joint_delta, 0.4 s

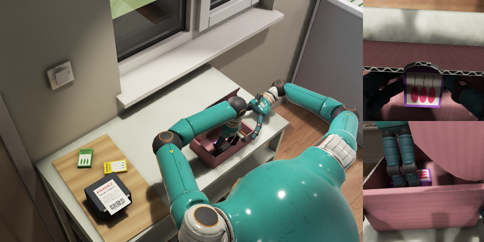R joints 45 68 -28 80 144 -80 -8, 463 -249 45, -11 95 -31, 99 12 0, 126, tips 0 -77 144, 12 74 145, -12 73 146. L joints 107 11 -74 80 77 -91 9, 423 -147 22, 7 2 -100, -13 99 1, 46, tips 0 33 145, 12 -31 146, -12 -31 146. Torso joints 409. Base. Camera -262 546 1242, 54 -38 -75, -55 -83 2

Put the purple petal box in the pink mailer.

R498501501502501504501492t500524507i500484505m500482505 Lt500501500i500499500m500499500
